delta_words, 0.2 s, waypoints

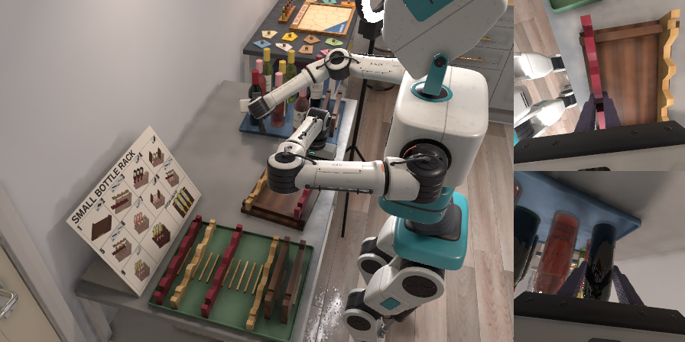R -11 948 1476, -5 48 88, -100 1 -6, 57. L 173 988 1045, 0 100 0, -92 0 39, 16. Base. Camera 1060, 0 67 75, 100 1 0

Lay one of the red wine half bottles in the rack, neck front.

R up 12 near 1 tipaway 0 close 10 L up 1 tipaway 0 close 16
